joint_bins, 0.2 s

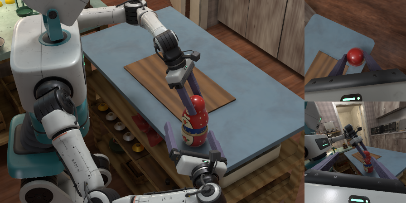R joints 29 55 3 72 -41 107 -48, 428 -339 280, 2 100 -7, 92 -5 -39, 128. L joints 91 2 -81 85 -108 84 50, 507 -112 176, 34 -21 -91, -53 -85 0, 67. Torso joints 291. Camera 185 -1261 1214, 11 75 -65, 98 -17 -3

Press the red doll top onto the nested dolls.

128 128 128 128 128 128 128 255 122 129 123 130 122 122 130 107 128
